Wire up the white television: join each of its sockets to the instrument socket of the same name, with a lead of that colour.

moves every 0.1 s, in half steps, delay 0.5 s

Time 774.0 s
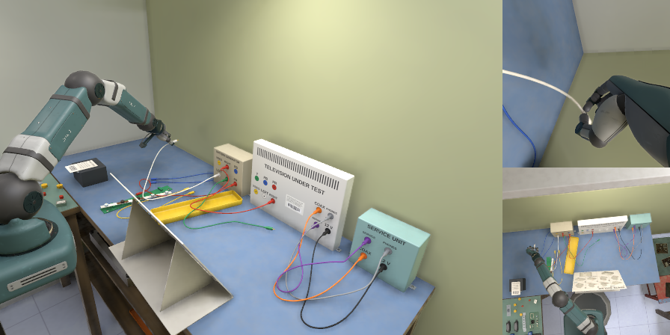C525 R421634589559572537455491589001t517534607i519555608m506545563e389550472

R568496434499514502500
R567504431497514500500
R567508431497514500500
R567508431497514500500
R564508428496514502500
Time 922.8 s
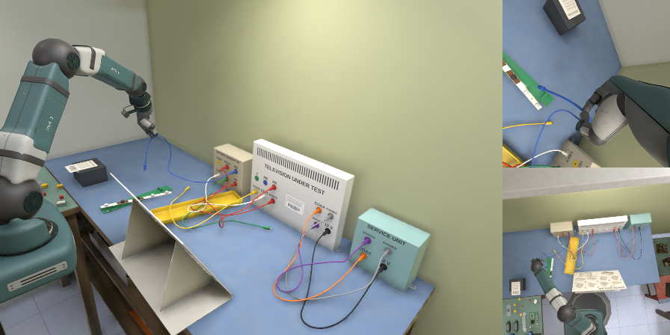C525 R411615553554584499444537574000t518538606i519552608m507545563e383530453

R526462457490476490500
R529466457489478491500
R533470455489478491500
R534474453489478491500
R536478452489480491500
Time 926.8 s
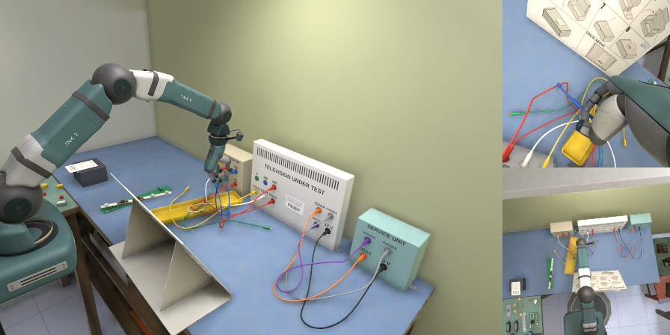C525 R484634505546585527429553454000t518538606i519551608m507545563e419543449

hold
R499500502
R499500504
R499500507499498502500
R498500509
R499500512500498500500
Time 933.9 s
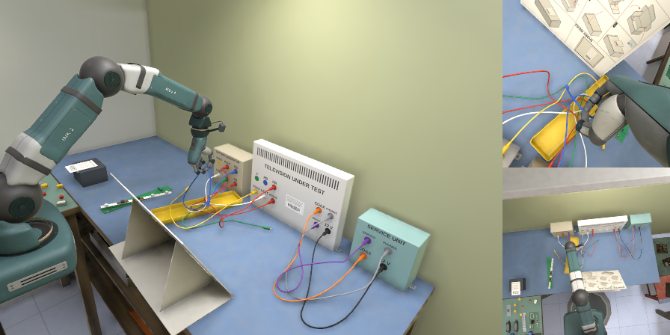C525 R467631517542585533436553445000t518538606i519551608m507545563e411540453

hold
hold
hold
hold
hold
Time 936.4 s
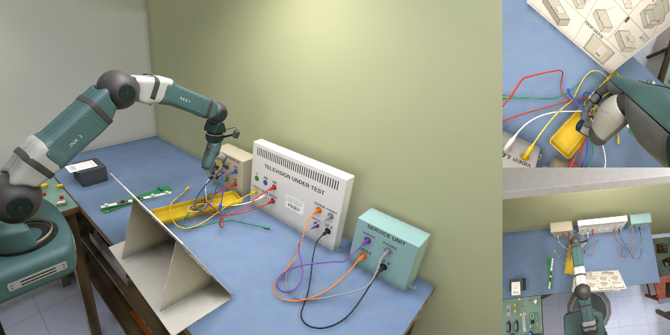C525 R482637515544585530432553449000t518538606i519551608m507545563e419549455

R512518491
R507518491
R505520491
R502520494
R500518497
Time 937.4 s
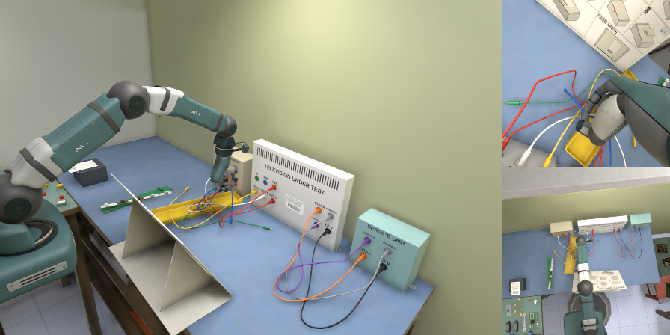C525 R489647511545585529430553452000t518538606i519551608m507545563e425554455

R478516508500496500500
R475518509499494502500
R474520507499494502500
R474520507499496502500
R472518506499496502500
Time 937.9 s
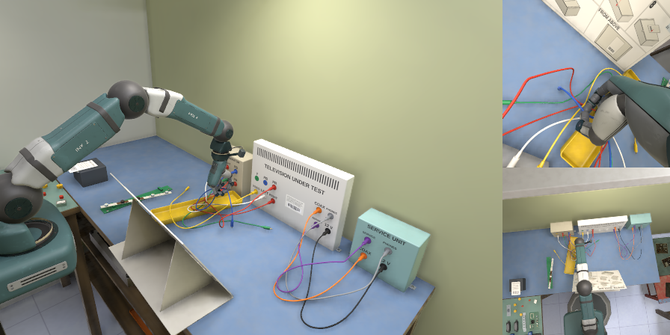C525 R484652512544585530432553450000t518538606i519551608m507545563e423554456

R472520506499494502500
R474522507498494503500
R476522504498496503500
R479520504498496503500
R480520502498496503500
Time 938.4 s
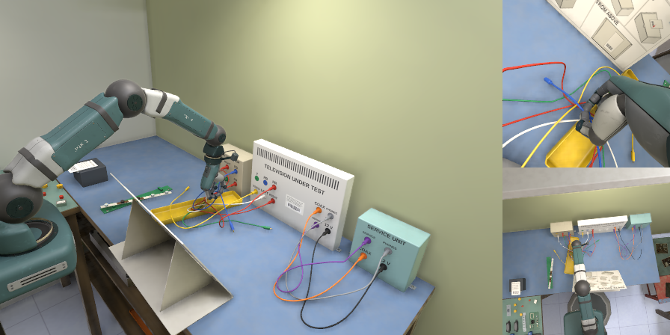C525 R477657514542586531434552446000t518538606i519551608m507545563e421554458

R483518502496498502500
R486516502496498502500
R489514501498498503500
R492510501
R493508499499498502500
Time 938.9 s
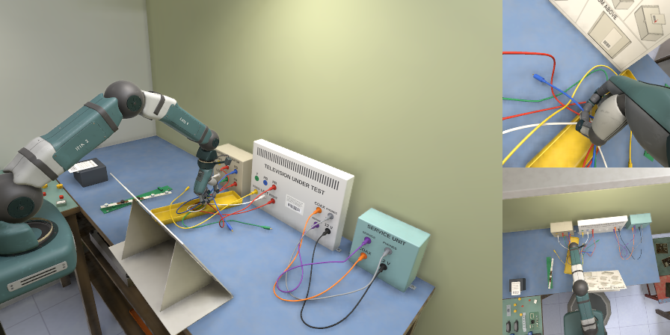C525 R471663516538587531435549442000t519538606i519551608m507545563e419556461

R494506501
R497504500499500502500
hold
R500502500
hold
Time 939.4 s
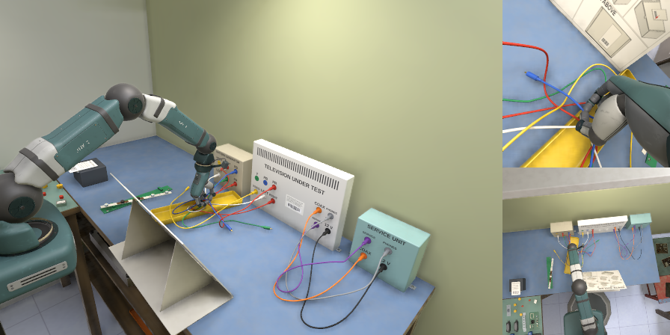C525 R468667516536589529435546440000t519538606i519551608m507545563e419558463

hold
hold
hold
R500496500
R503494500
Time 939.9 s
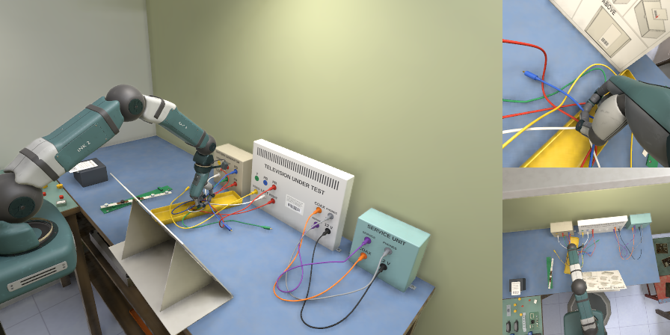C525 R467667516536589529435546439000t519538606i519551608m507545563e419558463

R507492501
R512488501501502498500
R514484501
R516480500501502498500
R519476502502504497500
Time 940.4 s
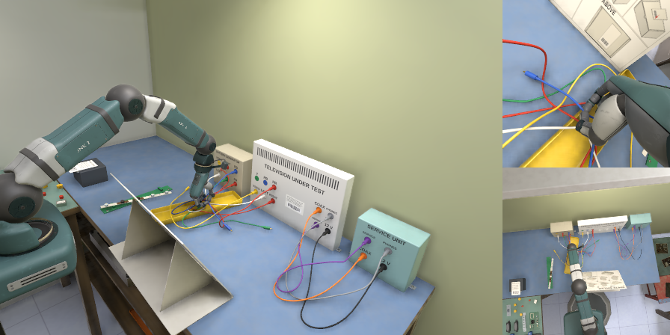C525 R467667516536589529435546439000t519538606i519551608m507545563e419558463

R523472503502504497500
R527470501502504497500
R530470501502504497500
R534466502502504497500
R536466503502504497500
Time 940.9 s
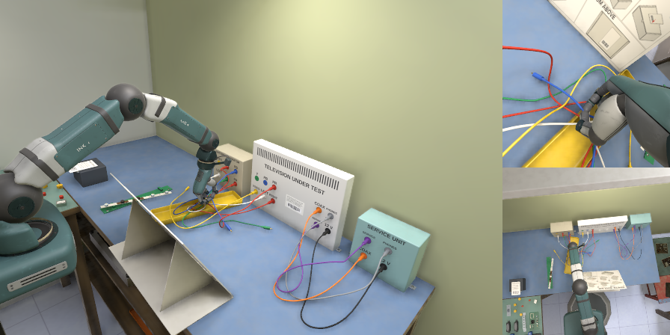C525 R471662516538588529434547442000t519538606i519551608m507545563e420557462

R534470502502504497500
R533472500502504497500
R531476499502504497500
R530482501501504498500
R526486500501504498500
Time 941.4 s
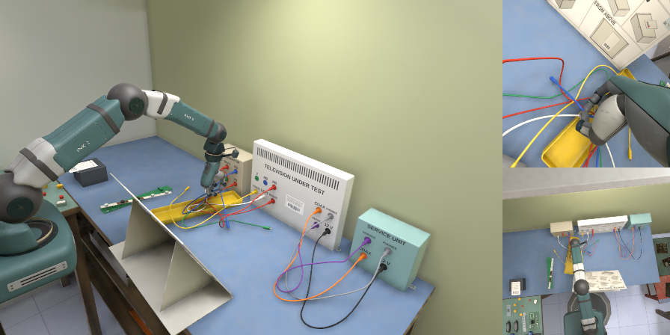C525 R480653517541586530433550445000t518538606i519551608m507545563e422557459

R521492499501504498500
R518494499
R516498500500502500500
R510504500
R502508501
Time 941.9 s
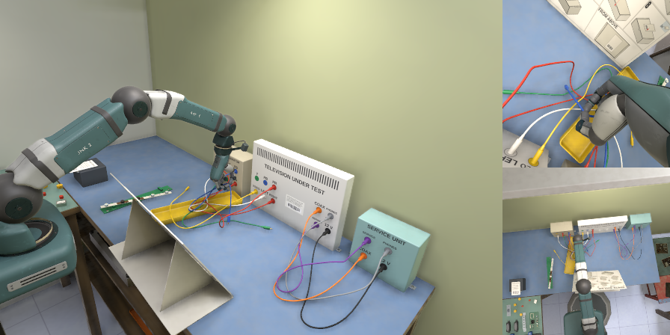C525 R489647517543585530432553449000t518538606i519551608m507545563e425559458

R496510502
R492514504500498500500
R486516504
R482516506500496500500
R477516507500496500500
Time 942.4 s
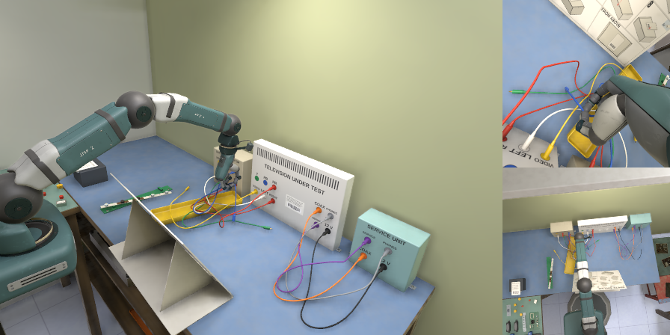C525 R492647517544585529431553450000t518538606i519551608m507545563e427562458

R474518507500496500500
R472520506499496502500
R471520508499496502500
R469522506499494502500
R468522505499494502500
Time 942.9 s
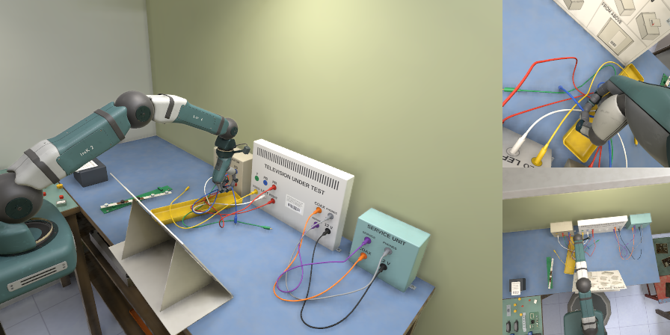C525 R488652518543585531432553449000t518538606i519551608m507545563e425561460

R469522504499496502500
R470522502498496503500
R474522500498496503500
R477522500498496503500
R480520500498496503500
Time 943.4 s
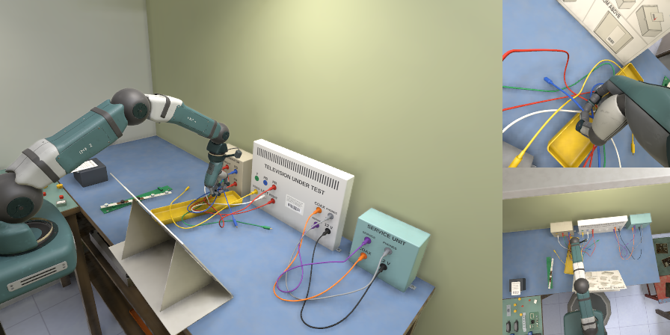C525 R479658520541586532434552445000t518538606i519551608m507545563e422560462

R481518498496498502500
R486514499498498503500
R488512499498498503500
R491508498498498503500
R494506498
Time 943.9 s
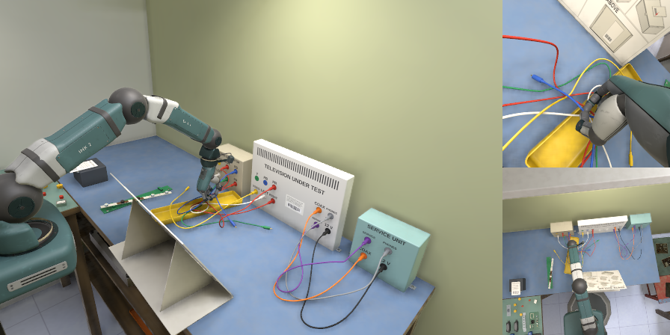C525 R472664521538587531436549441000t518538606i519551608m507545563e420561464

R496504499499500502500
hold
hold
hold
Rt500504498i501496498m500500501
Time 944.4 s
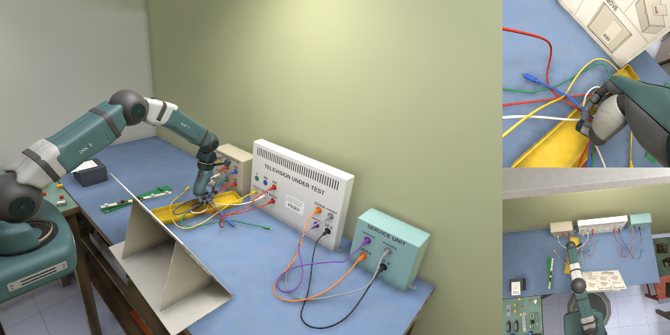C525 R469667520536589529436546439000t519538606i519551608m507545563e420562465

R500502500t500500499i500502499m500500502
Rt499494501i499509500m500500506
Rt499492502i498511500m500498509
Rt499493501i498510500
Ri499505500m500500506
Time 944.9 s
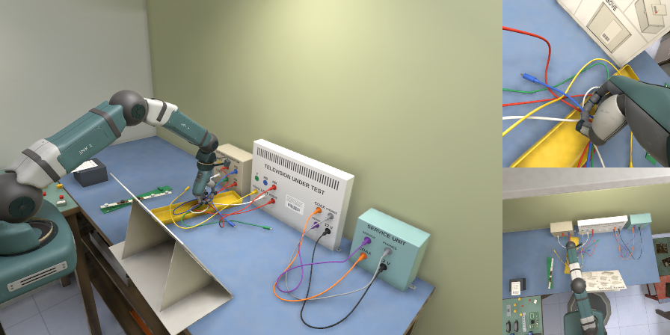C525 R469667520535589529435545439000t519538606i519552608m507545563e420562465

Rt500499499i500501500m500500502
Rm500500502
hold
hold
hold
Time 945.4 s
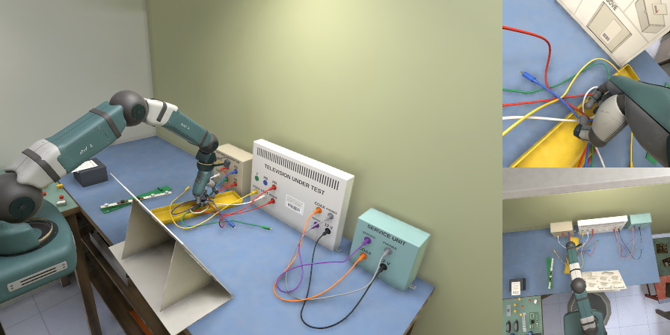C525 R469667520535589529435545439008t518530607i518564608m507543573e420562465

hold
R497496498
R492490494
R490482490
R487476487
R486472486501502498500
R488468486502506497500
R492464484505514494500
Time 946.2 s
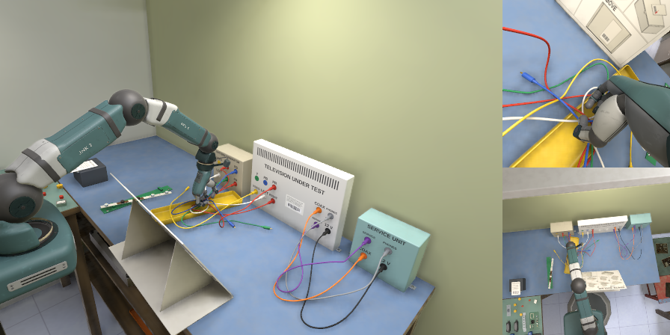C525 R468666520535589529435545439008t518530606i518563608m507543575e419561465

R497464485509522489500
R501464486511528489500
R502464484511530489500
R502468484511528489500
R501472486512526491500
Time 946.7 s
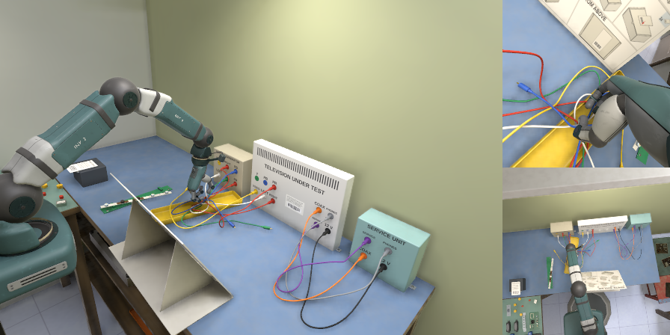C525 R465658516540587529434549443008t518530606i518563608m507543575e416551460

R502480491508518493500
R501490496504508498500
R500498500
R502500501500500500500
R500500500
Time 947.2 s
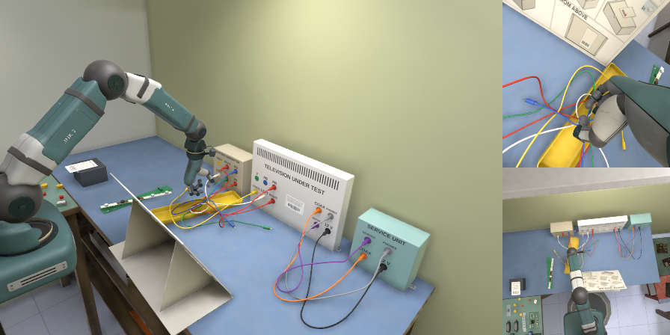C525 R466649511556579525428561468008t518530606i518563608m507543575e411540453

R503502500501506498500
R504504501505516497500
R508506499508526496500
R510506497509532495500
R510508497511534496500
R510508497511534496500
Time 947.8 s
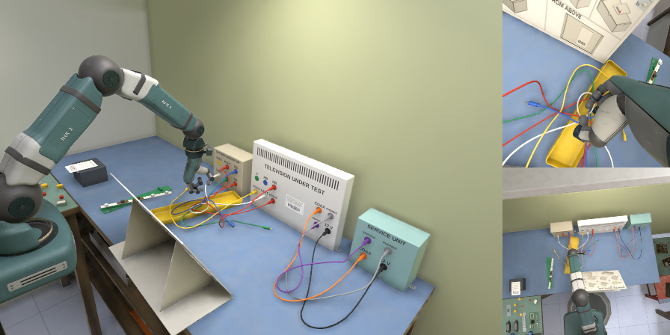C525 R466648511558578525427563472008t518530606i518563608m507543575e410539452

R510508497512534497500
R511508499514534496500
R511508499514532496500
R510508497514532498500
R510508497514534498500
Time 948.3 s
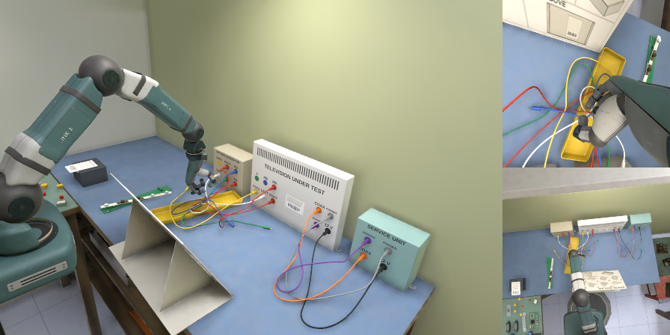C525 R469649510566574514426567498008t518530606i518563608m507543575e411539451

R510508497514534498500
R511508499514532501500
R510508500514532501500
R510508497516532500500
R510508497517532501500
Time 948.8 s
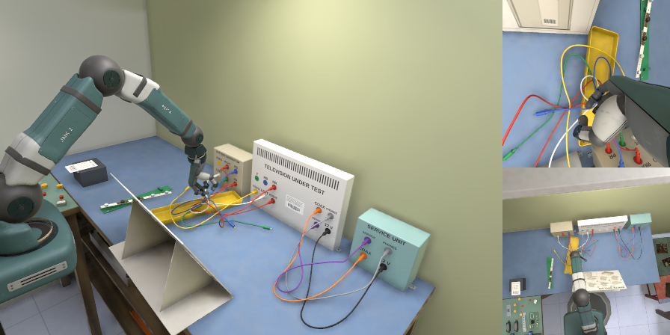C525 R472652509571571501432567530008t518530606i518563608m507543575e412539451

R510508497517532501500
R511508499517532501500
R511508499517532501500
R510508497518532504500
R510508497518532504500
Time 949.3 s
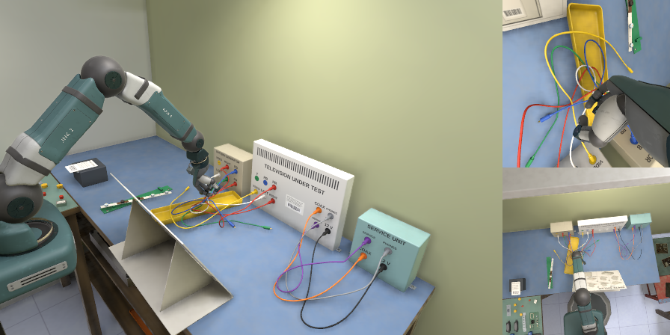C525 R475654508569572489446561558008t518530606i518563608m507543575e413539450

R510506497519530502500
R510506497519530502500
R511508496520530503500
R511510496520530503500
R510508497519530505500
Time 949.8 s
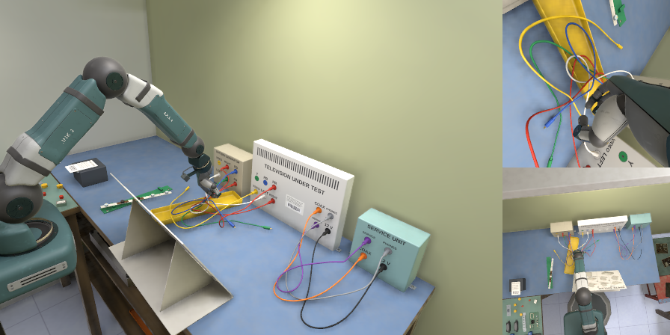C525 R478656507563575480467549581008t518530606i518563608m507543575e414540449

R510508497519528505500
R510508497522528505500
R511508496522528505500
R511508496522528505500
R511510496522528505500
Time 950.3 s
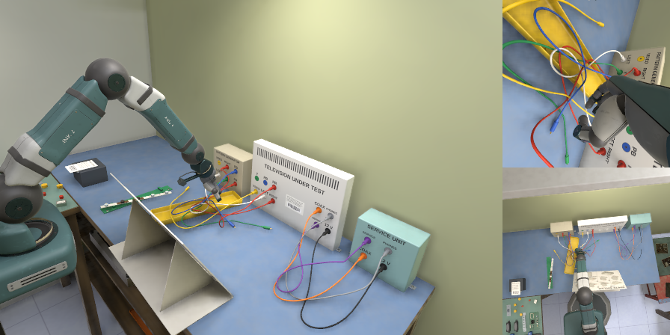C525 R480659506554581478492531595008t518530606i518563608m507543575e416541448

R512510494523528506500
R521518486519526505500
R532532472513524506500
R543542462508522506500
R548546459505520504500
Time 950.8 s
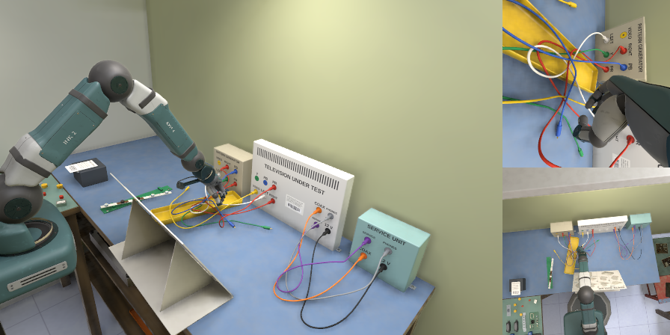C525 R483661506544588482517512598008t518530606i518563608m507543575e418542448

R539536467503514502500
R519516482
hold
hold
hold
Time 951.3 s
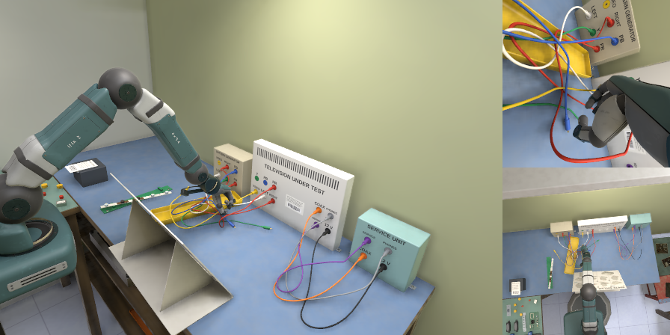C525 R491669499535592484539500592008t518530606i518563608m507543575e426548447

hold
R493512505498498499500
R488524509498494499500
R490528510
R492526507500496497500
R495522503
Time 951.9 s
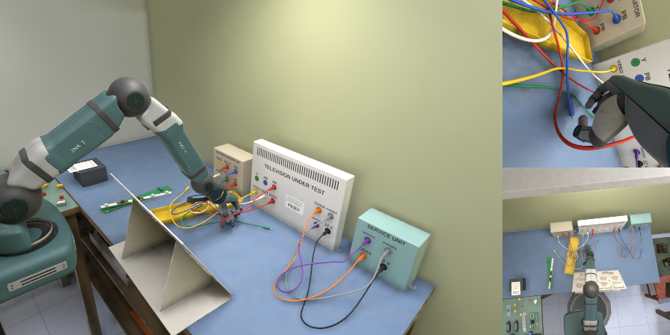C525 R494673496534593484544500590008t518530606i518563608m507543575e428550447

R497520500500500500500
hold
R500502500
hold
hold
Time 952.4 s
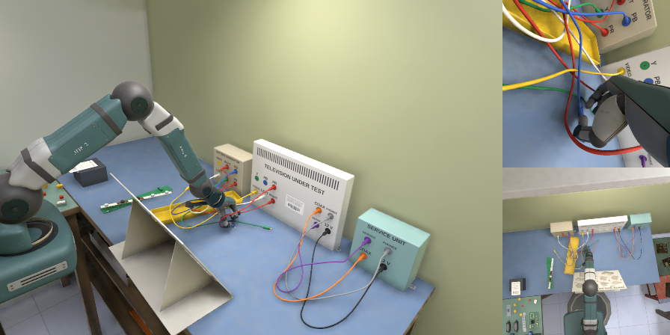C525 R492679498536592484540500592008t518530606i518563608m507543575e429554450

R502500501t500505500i500495500
R503500502
Ri501495500
Ri501495500
Rt500499499i500498499m500501499
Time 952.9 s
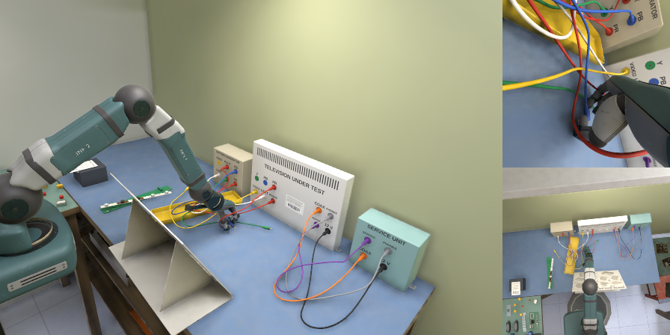C525 R492681498536592484540500591008t518530606i518563608m507543575e430555450

R500502500t501504497i501494497m500500498
Rt501510494i502490494m500500497
Rt501508497i501493497m500500497
Rt500504499i500496499m500500497
Rm500500497
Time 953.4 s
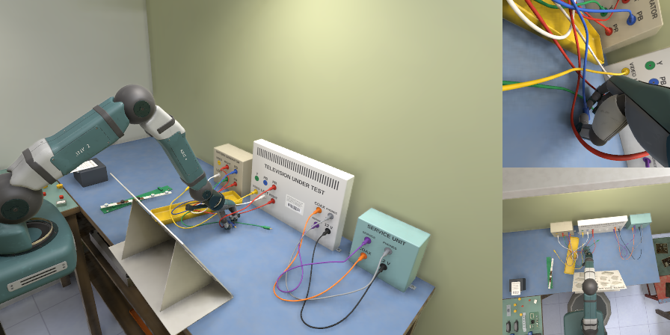C525 R493681498536592484540500591002t517534607i519558608m507543574e430555450

Ri501496499m500500497
Rt501505498m500500497
hold
Rt501506497i501495498m500500497
Rt501507496i501493497m500500497
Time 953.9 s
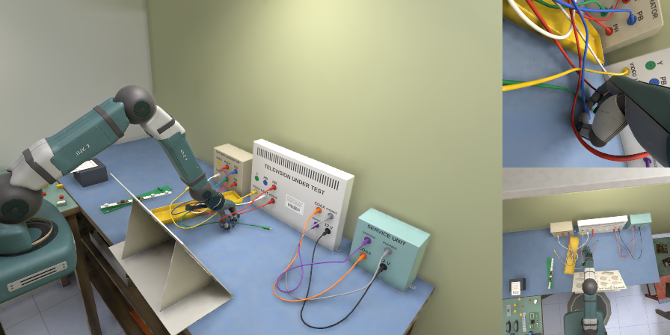C525 R493681498536592484540500591000t518535606i519556607m507543570e430555450

Rt501508496m500500497
R500498500t501510495i501491495m500501498
R500486500t501509496i501492496
R500472500t500505498i501495498m500501499
R500458500497496498500
R500452503494492498500
